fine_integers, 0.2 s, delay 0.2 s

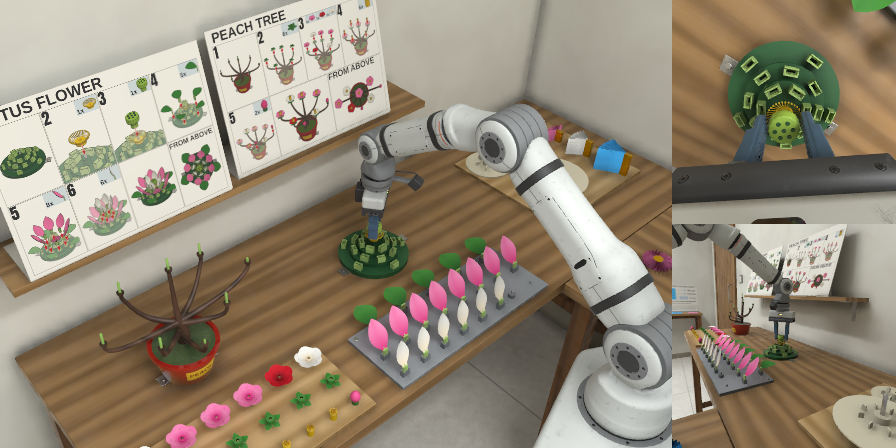R 681 -223 73, 0 0 -100, -34 94 0, 37. Camera 59 990 1188, 40 -67 -63, -86 -52 1
68095,-22279,7301,5449,-30935,-41,3735

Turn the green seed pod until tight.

68061,-22313,7363,19055,-24994,-61,3735
